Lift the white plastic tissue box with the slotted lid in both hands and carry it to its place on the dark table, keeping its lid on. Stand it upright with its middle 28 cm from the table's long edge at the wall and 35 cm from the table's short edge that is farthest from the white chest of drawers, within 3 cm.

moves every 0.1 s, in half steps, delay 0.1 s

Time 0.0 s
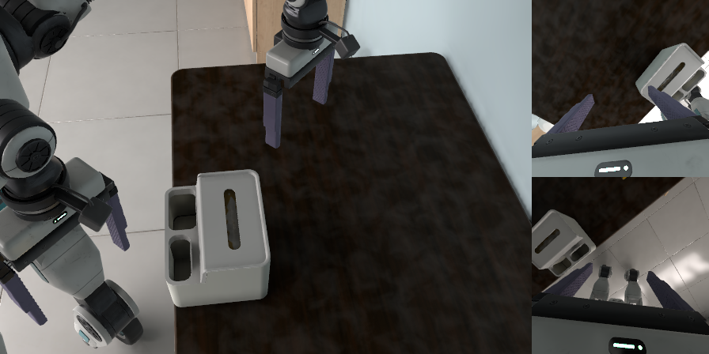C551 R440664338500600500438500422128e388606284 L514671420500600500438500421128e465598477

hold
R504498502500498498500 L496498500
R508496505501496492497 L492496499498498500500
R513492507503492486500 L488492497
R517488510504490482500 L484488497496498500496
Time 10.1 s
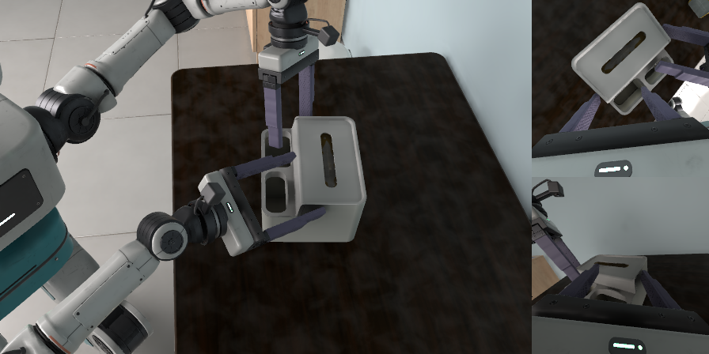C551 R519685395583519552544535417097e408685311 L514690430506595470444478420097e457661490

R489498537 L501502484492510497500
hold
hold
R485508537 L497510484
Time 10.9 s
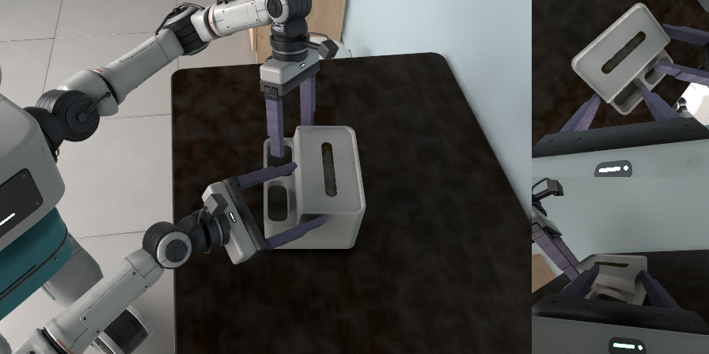C551 R520694396583519552544534417098e408692312 L514698430507595470443479421097e463680487

R485514537508488499500 L497522484492506499500e509548487
L497506486e503524494
L499502484e502512496
Le502510496
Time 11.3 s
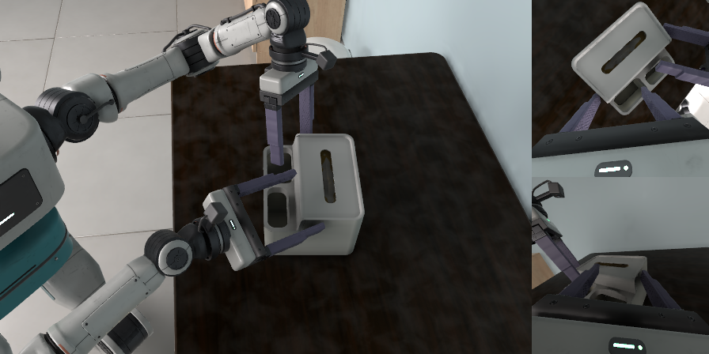C551 R519696396583518552544534417097e407695312 L514701430507595470444479420097e464685486

hold
hold
R484500527508488503508 L497500492490508499508e498514500
R482500517 L494498501e494510505
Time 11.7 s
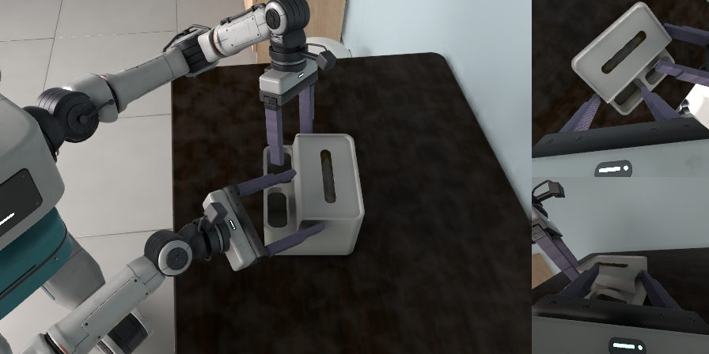C551 R519696396583518553545534418097e407694311 L514701431507595470443479420096e463686486

R484500505 L491498511e489508509
R489500485 L492496521496506500507e485504513
R490492471502498500500 L494488528498504498500e482492517
R485486471500498500507 L494476526501502494490e484480517
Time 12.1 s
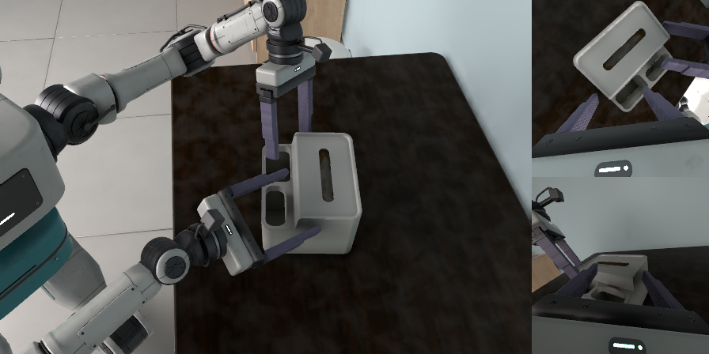C551 R516696393581517556548537420105e406693306 L512700435507594466441477423105e460686489

R476470474 L496454518501500488500e489470513
R470454477502500500508 L501436508502502482485e495464508
R464440477 L518438481504502478500e506460499
R460434474500500500505 L541454449504500476497
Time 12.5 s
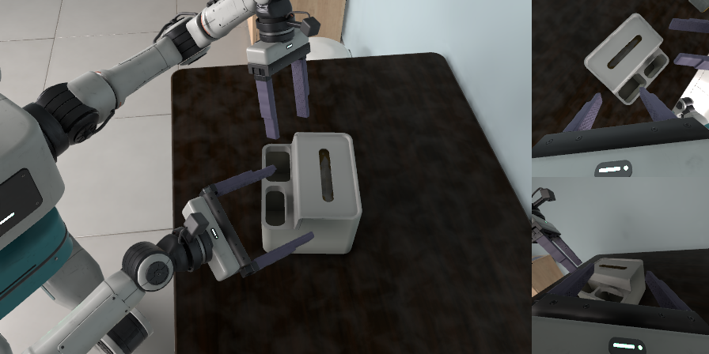C551 R510686388581517557548537420120e402689298 L514689436519593468438486423089e459679490

R460434474 L552476428504500478500
R466442479500500500503 L555496420502500482500
R475458484 L553506426501500484500
R483470490 L546508438501500488500e518476479
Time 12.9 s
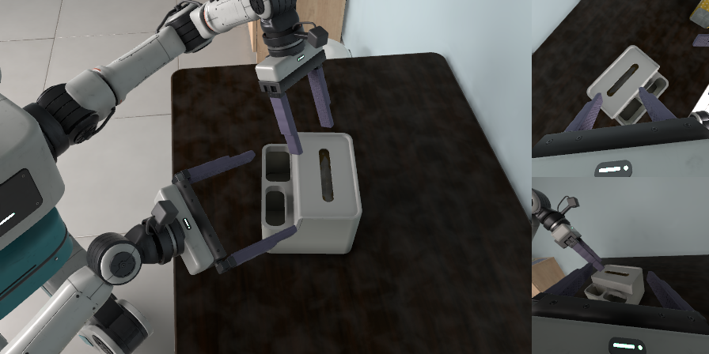C551 R502674383581517556548537420128e399682291 L525686420531590471436497423086e463668486

R490484495 L534506453499500490500e516484481
R496496498 L525506468499500494497
L514500483498500496500
L505500494
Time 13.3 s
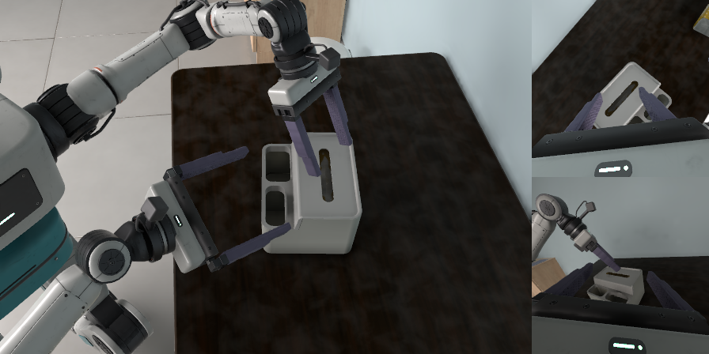C551 R501671382581517556548537420128e398680290 L531687412536589470436500423086e466665483

hold
hold
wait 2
L500512502
L498526504
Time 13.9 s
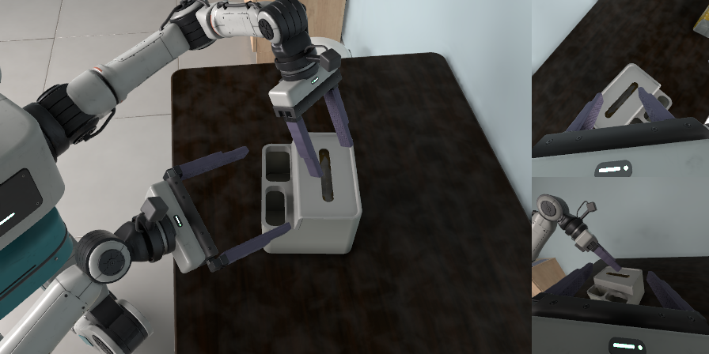C551 R501671382581517556548537420128e398680290 L531687412536588470436500423083e465665483

L498534504
L498534504500502500500
L498530502
L498522500
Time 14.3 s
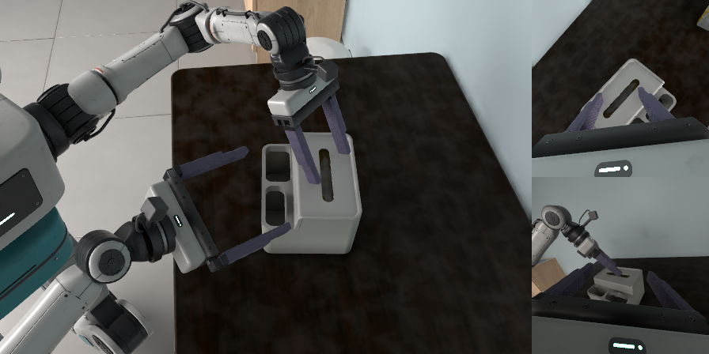C551 R501671382581517556548537420128e398680290 L530694413536588470436500424083e464669485

L500516500
L500512500
L500506500
hold
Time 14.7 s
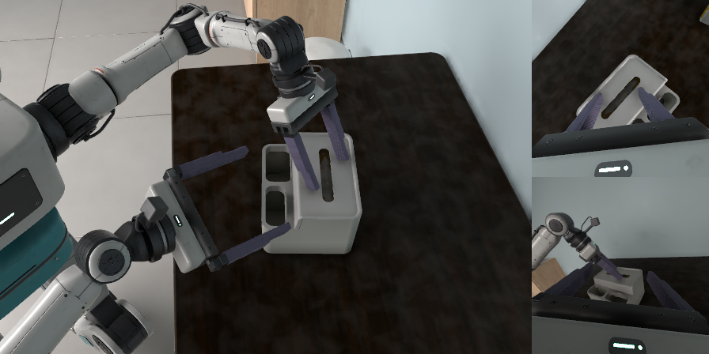C551 R501671382581517556548537420128e398680290 L530697413536588470436500424083e464671486

hold
L500508500
L500512500
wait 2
L506512505
L515514515500498502500
L530514529
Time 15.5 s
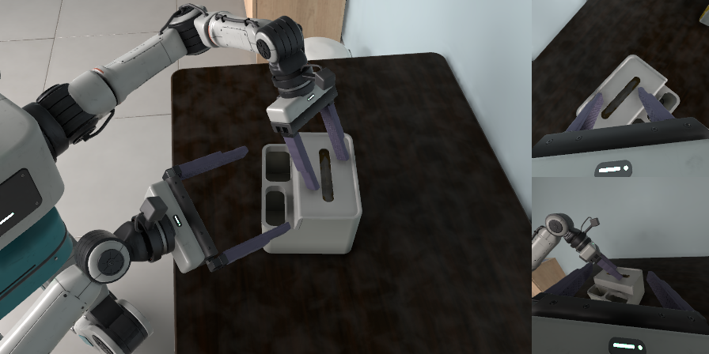C551 R501671382581517556548537420128e398681290 L531697414537588469436500423083e463671486

L541516542502496502500
L550516551502494502500
L555518555
L559518557502494502500
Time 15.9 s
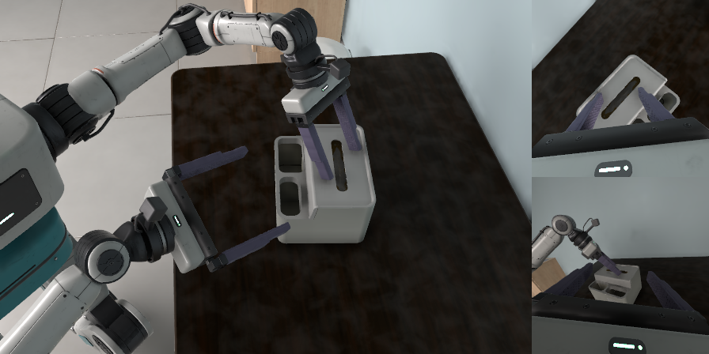C551 R500671382581517556548537420128e398681290 L540697422538588470438500422083e464671486

L559520559
L559520559502494502500
L559520561502492502500
L559520561
